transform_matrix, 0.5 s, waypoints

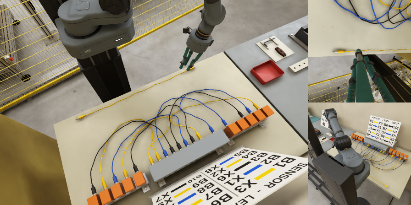R 263 398 945, -4 -26 -96, 78 -61 13, 30. Base. Camera 730 12 1683, -42 17 -89, 44 90 -4
matrix: 0.623 0.781 -0.039 0.263 0.748 -0.609 -0.262 0.398 -0.228 0.134 -0.964 0.945; gripper: 0.030
base: 0.000 0.000 0.000

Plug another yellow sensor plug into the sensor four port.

matrix: 0.498 0.867 0.008 0.247 0.840 -0.480 -0.253 0.444 -0.216 0.133 -0.967 0.885
